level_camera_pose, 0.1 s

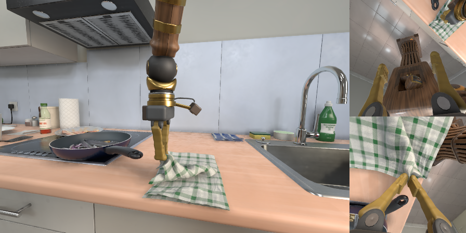R -32 126 342, 0 100 -1, -22 -1 -98, 2. L -145 -144 143, 0 100 0, 75 1 66, 100. Camera 1098, 0 9 100, 100 -1 0
R492531336500600499478499402002 L464464286500600500575501566100

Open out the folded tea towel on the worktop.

R494528338498600501476500403006
